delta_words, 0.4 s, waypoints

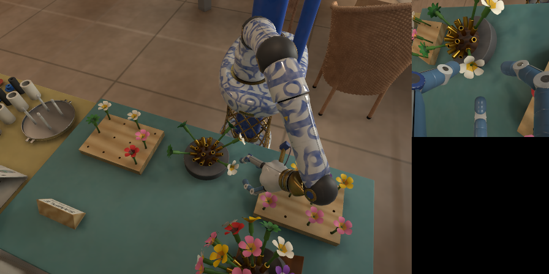R 128 720 400, -50 65 57, 56 75 -36, 62, tips 0 -39 147, 34 19 147, -34 19 146. Base. Camera 867, -1 81 59, 100 1 0

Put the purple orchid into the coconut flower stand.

R right 130 up 45 near 1 tipnear 19 tipright 17 open 1t500500500i501500500m499500500 B500500500
